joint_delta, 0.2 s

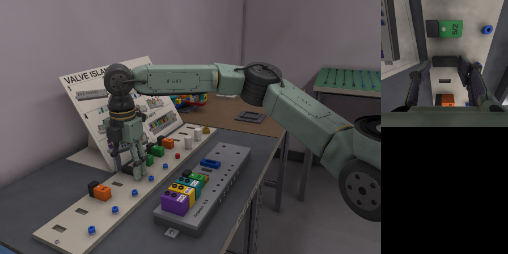R joints 41 107 -88 83 -73 94 133, 796 21 31, 0 0 -100, -100 1 0, 63. Torso joints 576. Base. Camera 333 535 425, 43 -82 -38, -89 -46 -2

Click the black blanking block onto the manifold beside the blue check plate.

R500500500500500500500478
